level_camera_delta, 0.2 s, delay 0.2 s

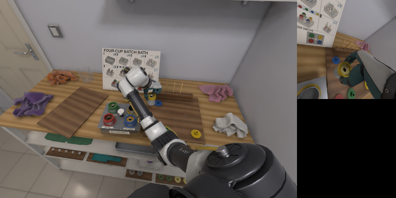R 15 534 566, 0 100 0, 70 0 72, 46, tips 15 16 124, 24 77 126, 6 77 125, -10 42 56, -22 42 51. Base. Head -37 45. Camera 695, 0 70 71, 100 0 0

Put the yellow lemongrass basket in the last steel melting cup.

R413475467500465500485t501518497i499491499m501490497r500501499l500500500 B500500500
